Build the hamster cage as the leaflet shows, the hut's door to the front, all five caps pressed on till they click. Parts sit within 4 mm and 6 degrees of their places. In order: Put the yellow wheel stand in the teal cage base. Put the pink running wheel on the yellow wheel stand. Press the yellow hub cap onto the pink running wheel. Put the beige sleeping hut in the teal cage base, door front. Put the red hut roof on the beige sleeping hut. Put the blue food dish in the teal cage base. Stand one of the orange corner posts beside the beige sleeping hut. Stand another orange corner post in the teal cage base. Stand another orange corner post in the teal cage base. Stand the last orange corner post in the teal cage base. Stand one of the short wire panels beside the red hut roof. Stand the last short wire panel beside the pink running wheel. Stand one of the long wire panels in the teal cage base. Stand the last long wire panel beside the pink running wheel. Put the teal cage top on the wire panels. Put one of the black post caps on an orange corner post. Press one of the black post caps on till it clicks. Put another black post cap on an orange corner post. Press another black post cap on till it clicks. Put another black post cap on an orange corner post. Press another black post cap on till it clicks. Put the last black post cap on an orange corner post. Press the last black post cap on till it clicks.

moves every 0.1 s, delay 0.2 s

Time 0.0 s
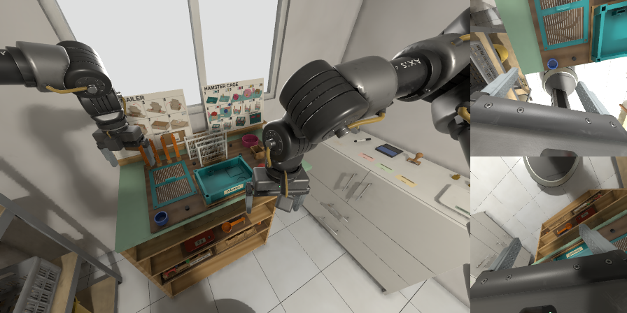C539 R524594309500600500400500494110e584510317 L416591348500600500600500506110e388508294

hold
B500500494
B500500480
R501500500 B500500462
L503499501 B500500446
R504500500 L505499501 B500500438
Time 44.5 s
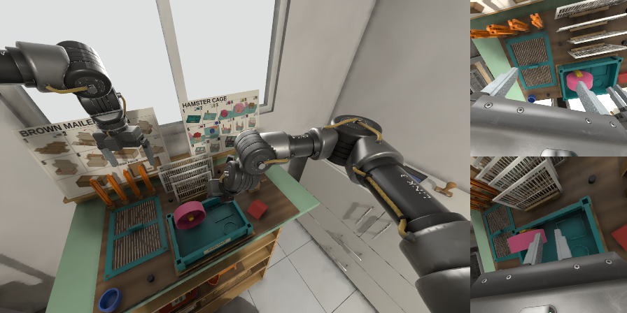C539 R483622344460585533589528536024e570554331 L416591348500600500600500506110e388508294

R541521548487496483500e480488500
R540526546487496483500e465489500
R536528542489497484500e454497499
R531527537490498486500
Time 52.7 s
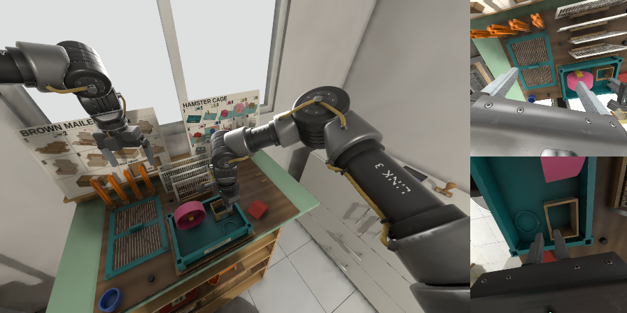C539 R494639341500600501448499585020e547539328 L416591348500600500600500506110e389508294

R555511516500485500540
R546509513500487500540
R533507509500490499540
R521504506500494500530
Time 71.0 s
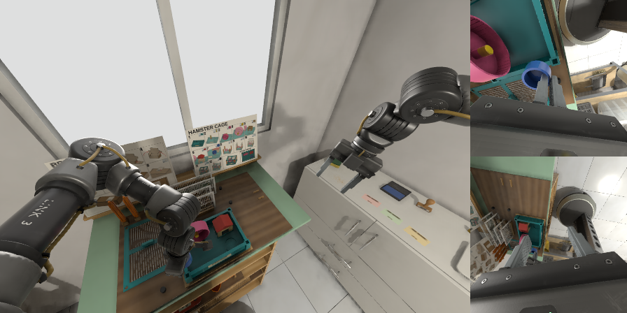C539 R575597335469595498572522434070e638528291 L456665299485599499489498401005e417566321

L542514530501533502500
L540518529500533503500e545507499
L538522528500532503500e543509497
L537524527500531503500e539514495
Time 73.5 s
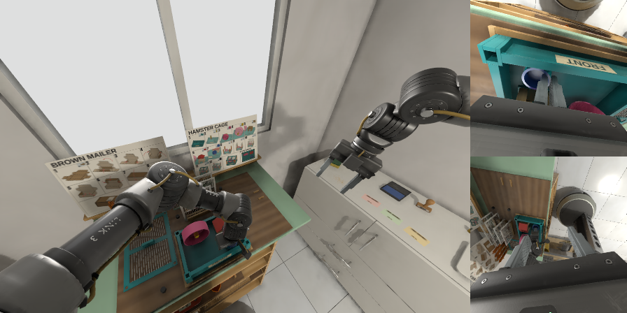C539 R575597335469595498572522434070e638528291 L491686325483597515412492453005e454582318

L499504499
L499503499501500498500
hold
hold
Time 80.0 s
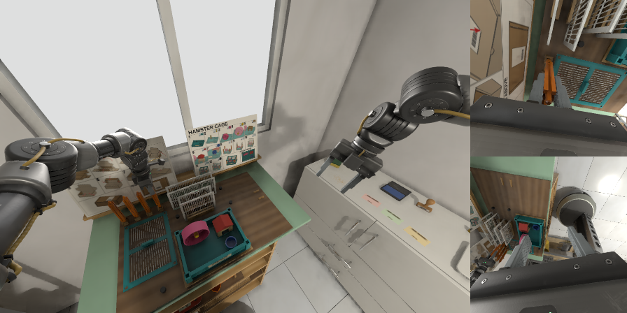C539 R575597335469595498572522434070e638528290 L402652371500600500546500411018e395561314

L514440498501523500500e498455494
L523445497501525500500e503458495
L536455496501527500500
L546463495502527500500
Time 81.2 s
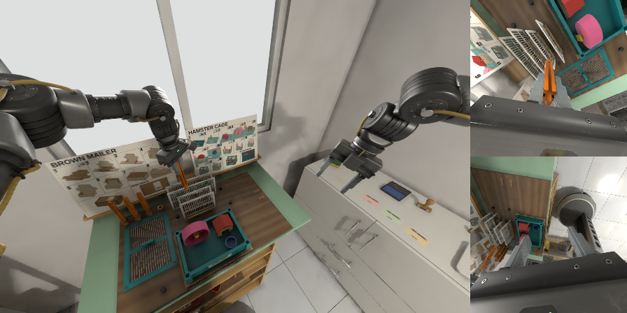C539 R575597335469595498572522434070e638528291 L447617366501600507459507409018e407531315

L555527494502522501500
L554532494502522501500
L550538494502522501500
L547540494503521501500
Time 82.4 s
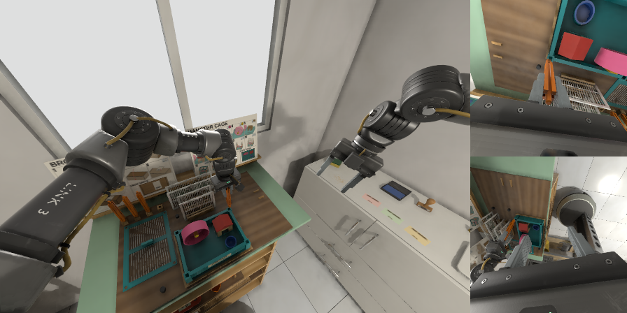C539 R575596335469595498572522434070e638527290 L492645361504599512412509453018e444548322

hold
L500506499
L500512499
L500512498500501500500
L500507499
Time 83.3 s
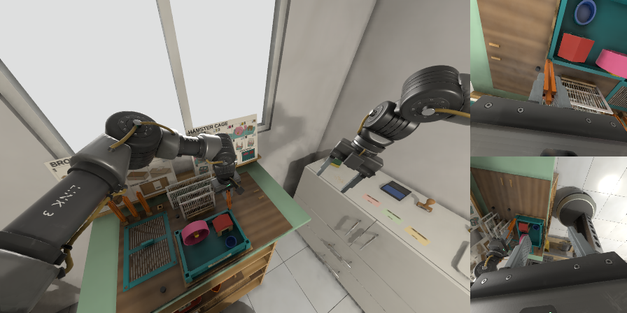C539 R575596335469595498572522434070e638528291 L492649361504599512412509454018e444550323

L499502499496500502500
L501502504492500503500
L502504508490500503500
L503506510490500503500
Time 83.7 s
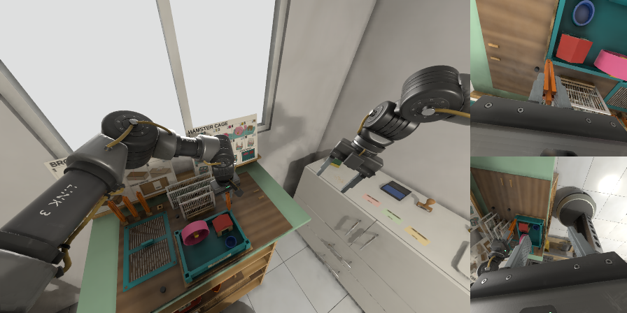C539 R575597335469595498572522434070e638528291 L491649359504599512412509454018e443550323

L502507508
L502507504
L500509501
L500511500
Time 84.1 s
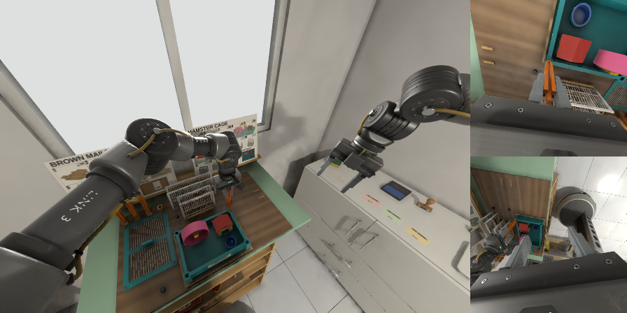C539 R575597335469595498572522434070e638527290 L492651363500600500412500453018e453554321

L499512501
L500510501e502513500
Le501510500
hold
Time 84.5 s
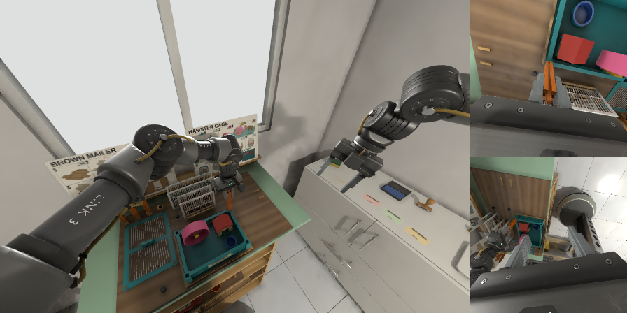C539 R575596335469595498572522434070e638527291 L493655363500600500411500453018e455558322

hold
hold
hold
L500501501500500500514
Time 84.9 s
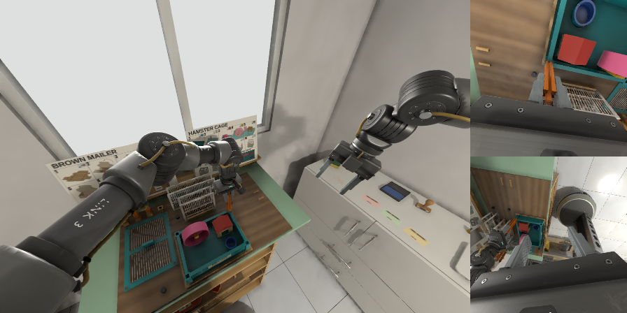C539 R575598335469595498572522434070e638528291 L493658363500600500412500453018e455562321

hold
hold
hold
hold
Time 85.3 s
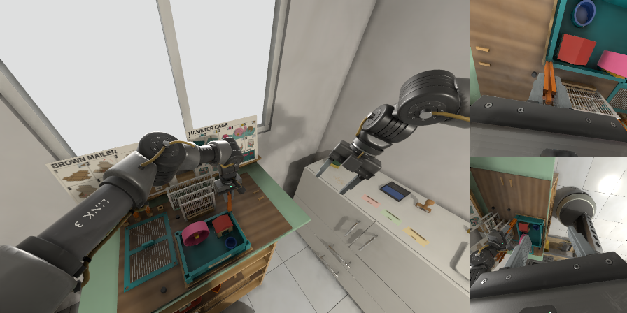C539 R575598335469595498572522434070e638528291 L493658363500600500412500453021e456562321

hold
hold
hold
L500491500
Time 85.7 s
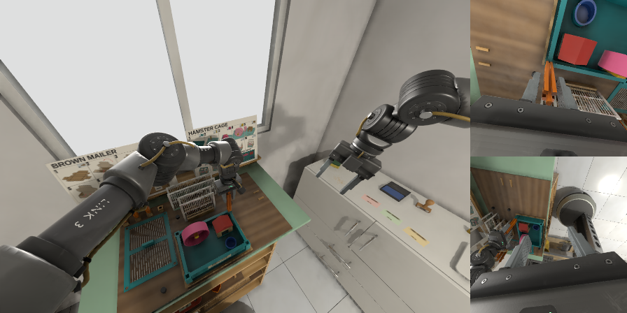C539 R575598335469595498572522434070e638528291 L493658363500600500412500453032e456562321

L500480500
L499464500
L498455499
L492454499
L484463499500500501503
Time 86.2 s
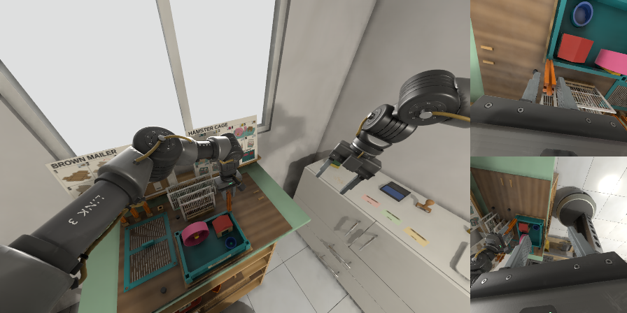C539 R575598335469595498572522434070e638528291 L493652363500600500412500453032e454557321

L469479499501500501500
L454492499502500501500
L441500499503500501500
L435502499503500502500
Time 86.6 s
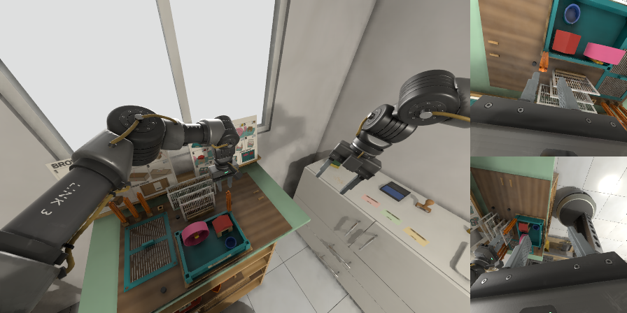C539 R574598335469595498572522434070e638528291 L487637363499600501412500453035e446546322

L433502499503500502500e443491494
L433502498503500502500
L433502498503500502500
L434503498503500502500
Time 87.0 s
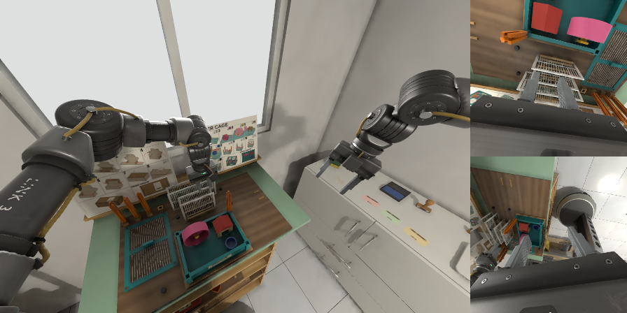C539 R575598335469595498572522434070e638528291 L464637363497600505412500453035e424543321

L434503499504500502500
L433505499504500502500
L433506499503500502500e456500481
L433507498503500502500e459501480
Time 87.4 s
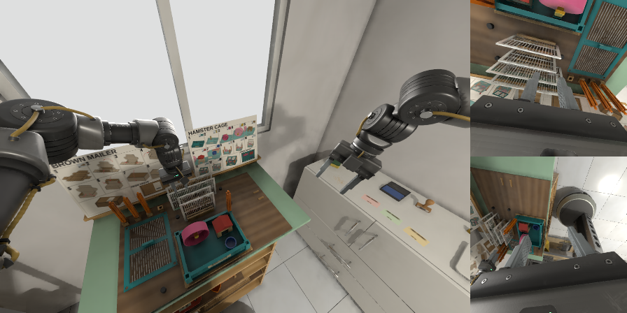C539 R575598335469595498572522434070e638528291 L438638362495599510411500453035e403542316

L434508499503500502500e460502478
L436509498504500502500e459510476
L442509499e463516477
L451509499503500501500e468520479
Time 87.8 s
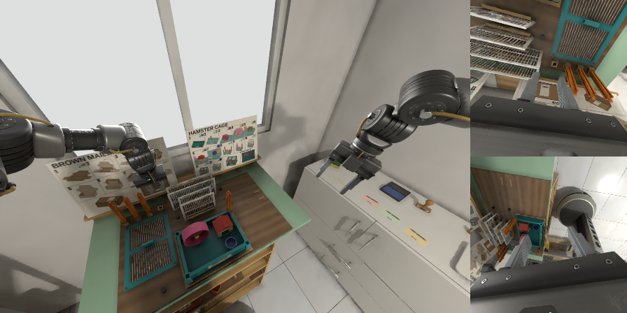C539 R575598335469595498572522434070e638528291 L413641362492599514411500454035e387542308

L466506500502500501500e480513486
L478504499e488507491
L491501500501500501500
hold
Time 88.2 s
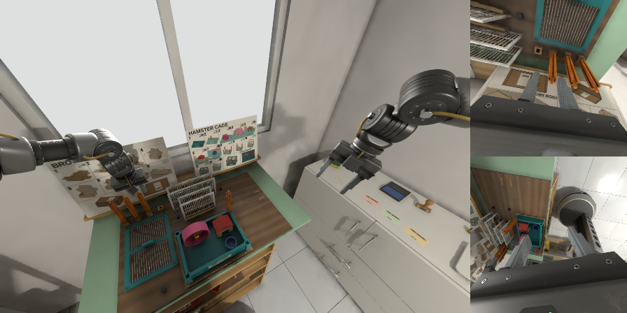C539 R575598335469595498572522434070e638528291 L393644361491598518411500454035e375548300

hold
hold
hold
L499507501
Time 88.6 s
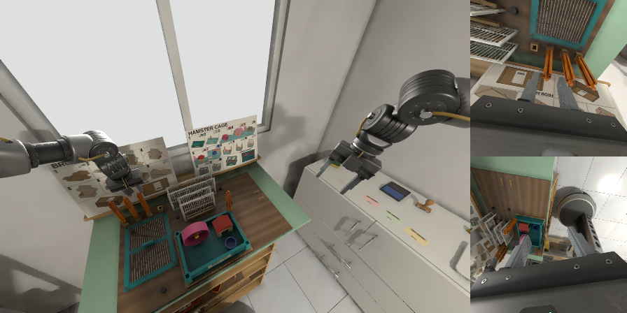C539 R574598335469595498572522434070e638528291 L390645361490598519411500454035e373549299

L499516503
L498527505
L497532507
L496533506500499500500
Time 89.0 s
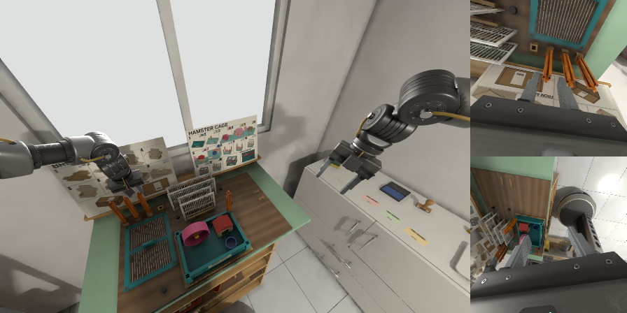C539 R575598335469595498572522434070e638528291 L390647361490598518411500454035e374551300

L497529505
L498521503
L499514502
L499507501
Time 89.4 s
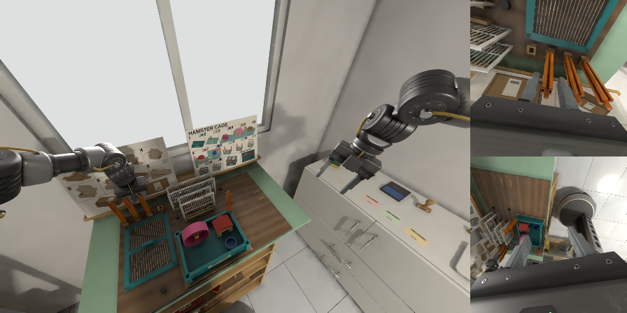C539 R575598335469595498572522434070e638528291 L389659364490598518412500453035e377559303

L500503500
hold
L500499500500500500465
hold
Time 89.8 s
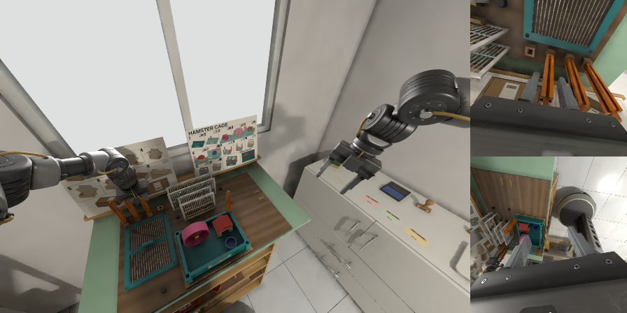C539 R575598335469595498572522434070e638528291 L389663364490598518412500453035e378561303

hold
L500500500
hold
hold
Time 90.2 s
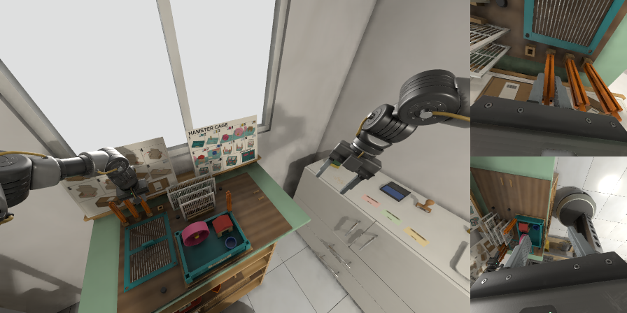C539 R575598335469595498572522434070e638528291 L389663364490598518412500453018e378561303

L500491500
L501481499
L505466498500502500500
L512458496499505499500
L526458492498510499500e499470498
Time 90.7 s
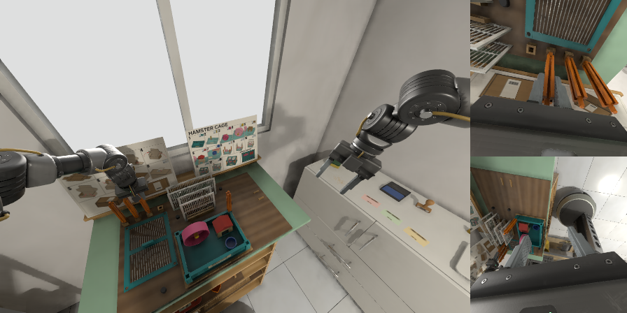C539 R575598335469595498572522434070e638528291 L389659364490598518412500453018e377559303

L539463487497515499500e504472501
L549468484497519499500e508473503
L553469483497521498500
L555471482497522498500
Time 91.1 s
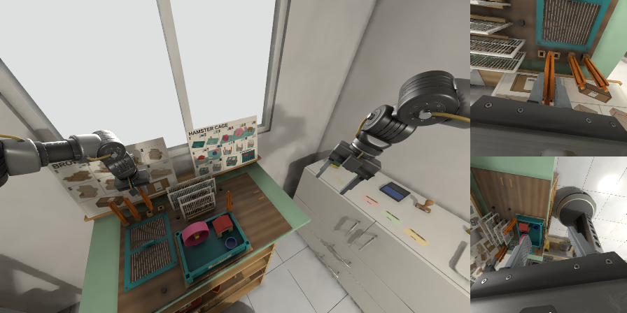C539 R575599335469595498572522434070e638528291 L400644361494598518406500466018e376549302

L556474481498521498500
L558479481498522497500
L559482481498522497500
L560487480498522497500
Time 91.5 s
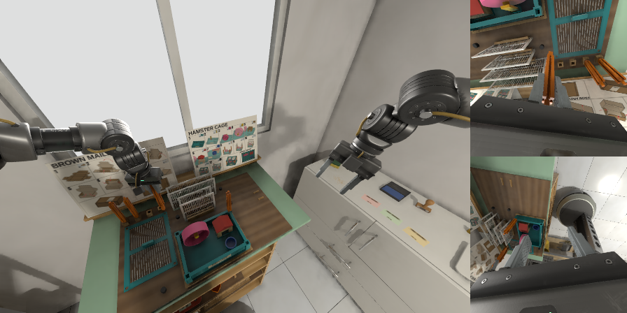C539 R575598335469595498572522434070e638528291 L421633354501599516400502494018e380541303

L561490480500521497500e525490513
L561495481500521497500
L561499480500521497500
L561503480500521497500
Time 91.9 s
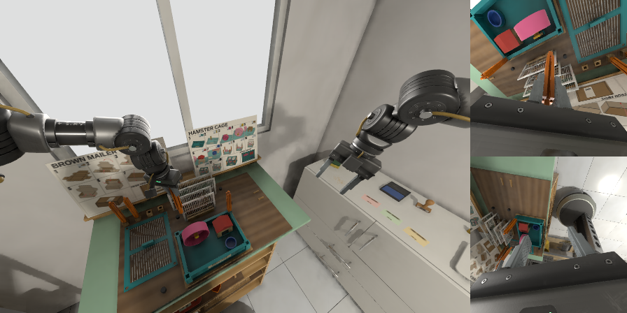C539 R575598335469595498572522434070e638528291 L444628347508599513403505523018e388537308

L560506480501521497500
L559510481502521496500e536506515
L560514480502521496500
L558517480502521496500
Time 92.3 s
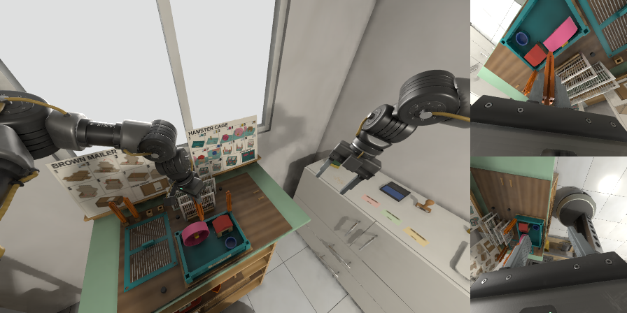C539 R575598335469595498572522434070e638528291 L467629340515598511413508549018e401537315

L558520481503521496500
L556524482503521496500
L553526482504520496500
L548525484503518496500
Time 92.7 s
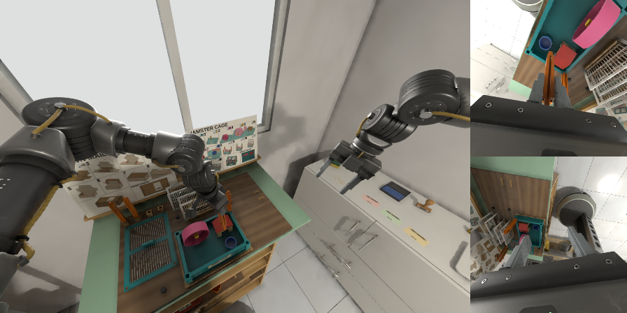C539 R575598335469595498572522434070e638528291 L490636333523597509431510572018e416542320

L540521487503515497500
L528515490502511498500
L518510493502507498500
L508504497
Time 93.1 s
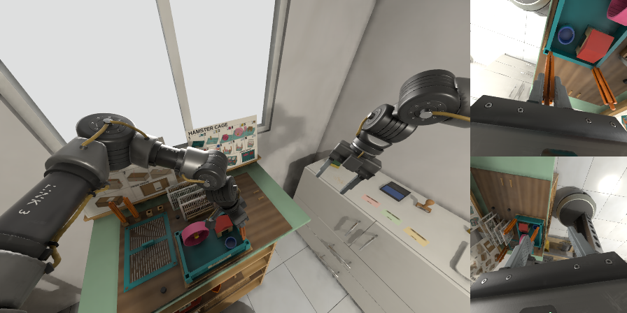C539 R575598335469595498572522434070e638528291 L507646327528596506449509586018e431551323

hold
hold
hold
hold
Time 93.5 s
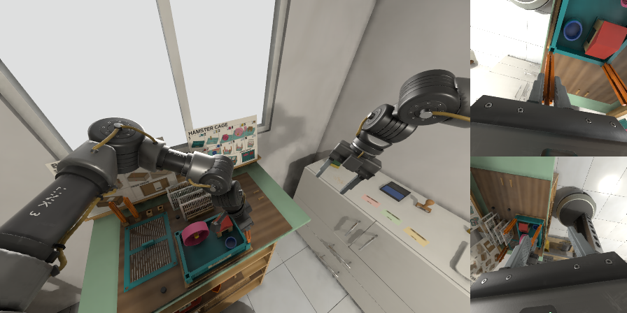C539 R575598335469595498572522434070e638528291 L511647326530595506453509588018e435554323

L500506500
L499511500501501500500
L499512499
L498506500e501501500
L496502501
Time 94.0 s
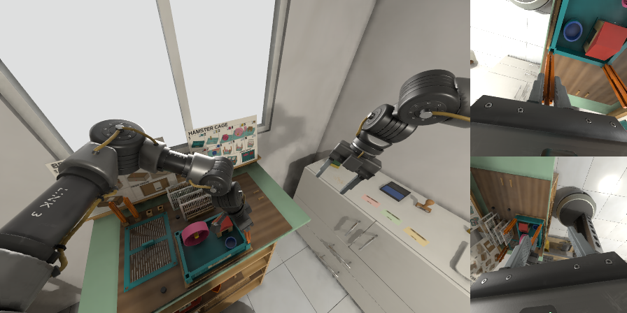C539 R575598335469595498572522434070e638528291 L511649326530595506453509588018e435556323

L494501501
L493501502
L495501502500500501500
L499501501501500504500
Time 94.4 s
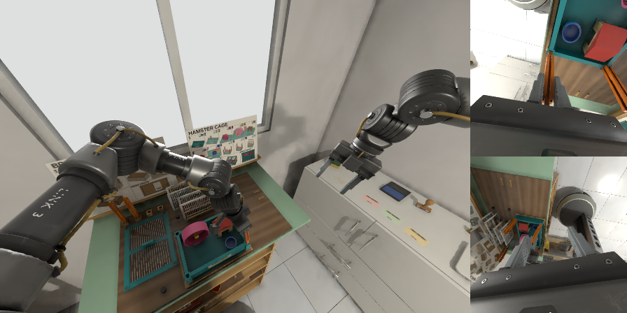C539 R575598335469595498572522434070e638528291 L509651326530595507454508588018e434556323

L504502499502499508500
L509504497503500510500
L511505497504500510500
L508507498503500507500
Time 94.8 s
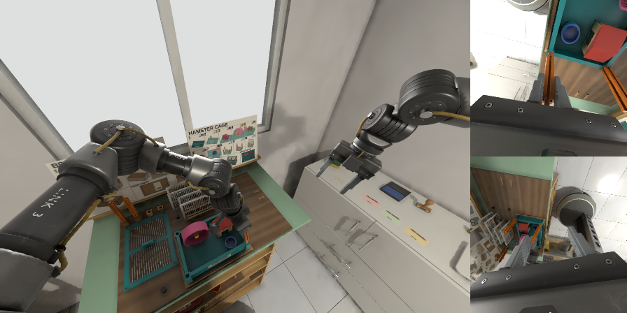C539 R575598335469595498572522434070e638528291 L510651326528596507454507588018e437555323

L505507499
L502510500
L500512500
L500512500
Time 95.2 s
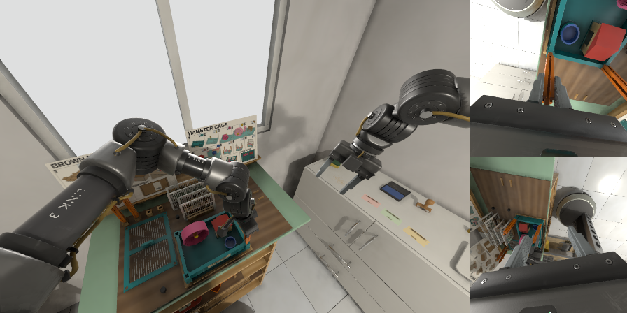C539 R574598335469595498572522434070e637528291 L512653325517598510453499588018e447554323

L501509500
L501505500
L501502500
hold
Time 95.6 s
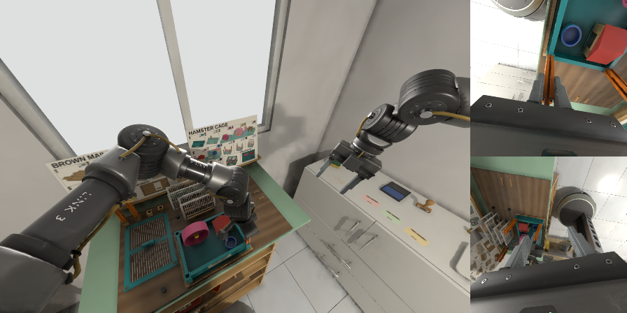C539 R575598335469595498572522434070e638528291 L513658325518598510453500588018e448558323

hold
hold
L501500500500500500514
hold
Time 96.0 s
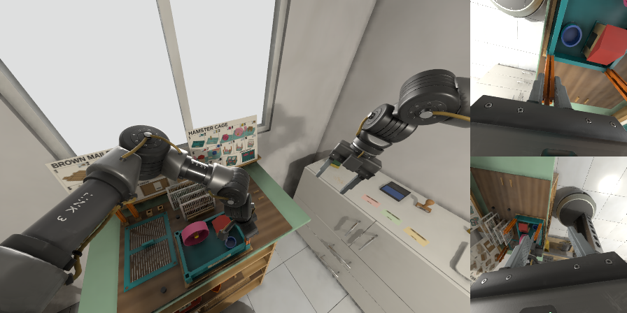C539 R575598335469595498572522434070e638528291 L513658325518598510453499588018e448558323

hold
hold
hold
L499500500
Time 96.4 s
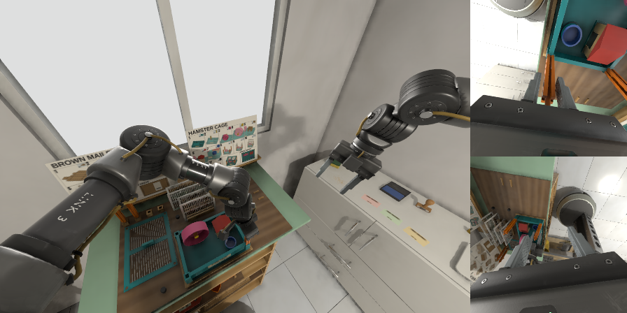C539 R575598335469595498572522434070e638528291 L513658325518598510453499588032e448558322

hold
hold
hold
L500491500
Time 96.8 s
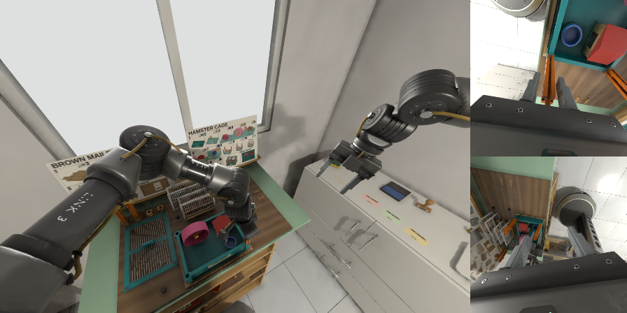C539 R575598335469595498572522434070e638528291 L513658325518598510453499588032e448558323

L500481500
L500464500
L498454499
L493453501
L485462503499500501503
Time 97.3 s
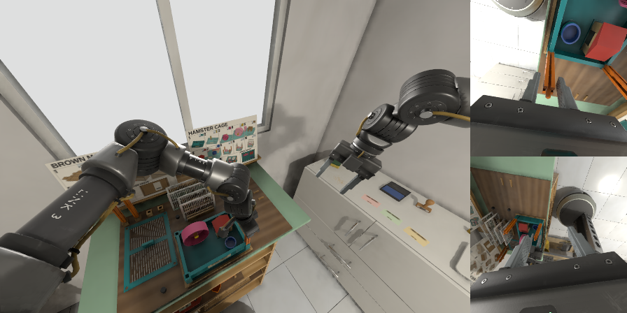C539 R575598335469595498572522434070e638528291 L513651325518598510453499588032e447553322

L471478507e472479499
L457492512499500502500e461487500
L444500515499500502500e451494499
L437502516498500503500e447495496
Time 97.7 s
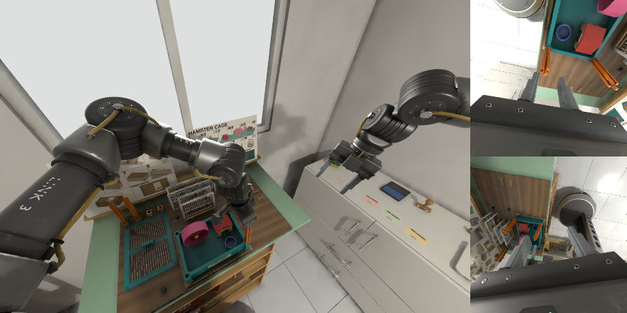C539 R574598335469595498572522434070e638528291 L508636326518598510453499588035e440542322

L434503516
L435502516498500503500
L435502516
L436502516498500503500
